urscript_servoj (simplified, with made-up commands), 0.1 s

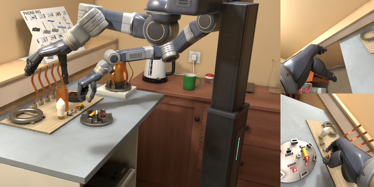R joints 8 53 -78 66 52 -43 1, 536 107 75, 3 8 -100, 59 80 8, 9, tips 15 31 123, 16 67 124, 6 44 73, -10 40 65, -21 39 59. L joints 10 94 84 120 -48 -101 -96, 312 517 322, 17 9 -98, -86 -47 -20, 96, tips 15 12 123, 21 -106 124, 4 -106 125, -13 -107 122, -28 -104 102. Torso joints 711. Base. Camera -532 1236 637, 53 -79 -32, -82 -57 4
right: servoj([0.1460, 0.9297, -1.3531, 1.1436, 0.9110, -0.7537, 0.0241])
right: rq_move(230)
right: set_thumb([0.015, 0.031, 0.123])
right: set_index([0.016, 0.067, 0.124])
right: set_middle([0.006, 0.044, 0.073])
right: set_ring([-0.010, 0.040, 0.065])
right: set_little([-0.021, 0.039, 0.059])
left: servoj([0.1756, 1.6375, 1.4691, 2.1023, -0.8355, -1.7668, -1.6717])
left: rq_move(0)
left: set_thumb([0.015, 0.012, 0.123])
left: set_index([0.021, -0.106, 0.124])
left: set_middle([0.004, -0.106, 0.125])
left: set_ring([-0.013, -0.107, 0.122])
left: set_little([-0.028, -0.104, 0.102])
set_torso([0.711])
set_base([0.000, 0.000, 0.0000])

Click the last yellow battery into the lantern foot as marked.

right: servoj([0.0890, 0.8994, -1.2983, 1.1323, 0.5891, -0.7965, 0.4318])
right: rq_move(242)
right: set_thumb([0.016, 0.036, 0.122])
right: set_index([0.016, 0.062, 0.123])
right: set_middle([0.006, 0.044, 0.071])
right: set_ring([-0.010, 0.040, 0.063])
right: set_little([-0.021, 0.039, 0.057])
left: servoj([0.1766, 1.6375, 1.4695, 2.1026, -0.8353, -1.7677, -1.6727])
set_base([0.000, 0.000, -0.0001])
